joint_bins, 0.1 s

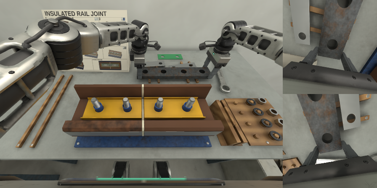R joints 81 40 -89 52 -92 83 -79, 573 -363 41, -1 0 -100, 100 0 -1, 72. L joints 88 -4 -109 39 -76 77 -48, 571 8 42, 0 0 -100, -100 -1 0, 72. Torso joints 374. Base. Head 0 53. Camera 119 -1 439, 60 0 -80, 0 -100 0

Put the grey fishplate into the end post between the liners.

131 130 129 131 128 131 129 143 134 130 130 134 129 132 131 143 128 128 128 128 128 128
